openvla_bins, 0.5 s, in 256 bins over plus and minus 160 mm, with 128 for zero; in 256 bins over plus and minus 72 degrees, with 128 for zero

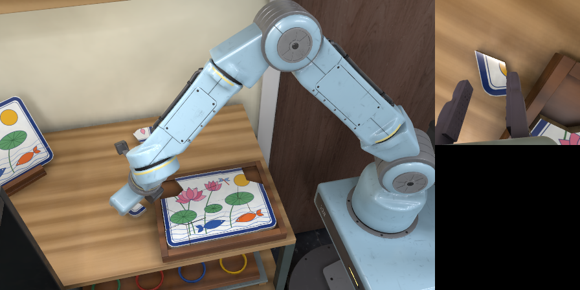R -180 114 940, -31 44 84, 62 -57 53, 41. Base. Camera 1648, -1 -69 -73

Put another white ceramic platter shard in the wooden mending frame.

128 134 134 128 127 128 144 128 128 128
